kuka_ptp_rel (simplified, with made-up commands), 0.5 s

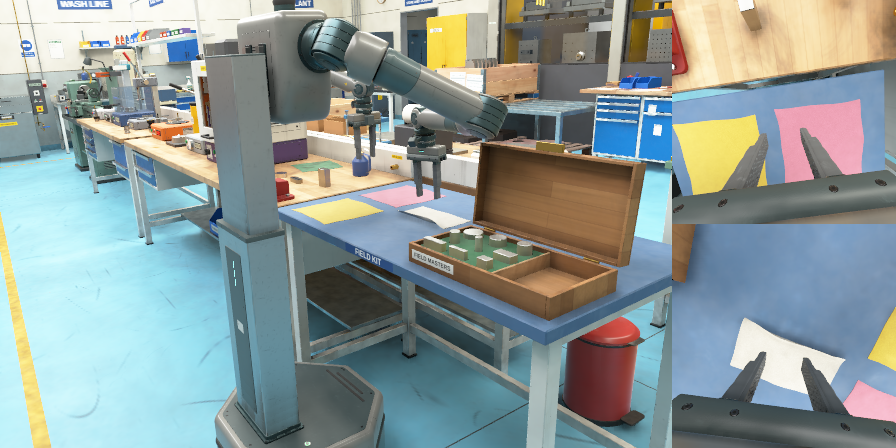R joints 58 33 -87 115 56 -88 69, 486 -117 93, 5 -1 -100, -22 98 -2, 61. L joints 87 53 -112 114 -102 68 -27, 527 303 168, 0 0 -100, 100 0 0, 55. Torso joints 917. Base. Camera -724 -1501 566, 50 82 -30, 85 -53 -5

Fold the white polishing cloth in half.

R: PTP_REL {A1 -2.94, A2 -3.82, A3 0.85, A4 -11.67, A5 0.43, A6 4.08, A7 1.72}
L: PTP_REL {A1 0.04, A2 0.03, A3 0.01, A4 0.10, A5 -0.01, A6 0.04, A7 0.07}
